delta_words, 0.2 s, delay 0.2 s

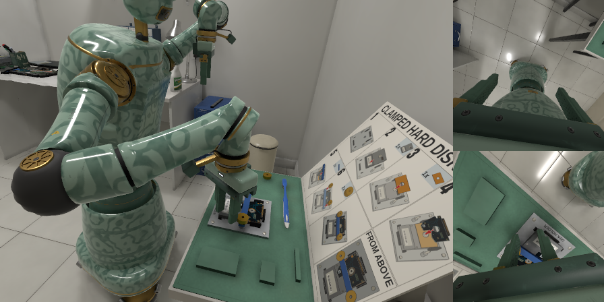R 26 360 396, 0 100 0, -64 0 77, 33. L -63 170 878, 0 100 0, -5 0 -100, 110. Base. Camera 397, 3 47 88, 100 -7 0

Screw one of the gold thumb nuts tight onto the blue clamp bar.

R right 21 away 22 tipaway 0 L right 1 B500500500
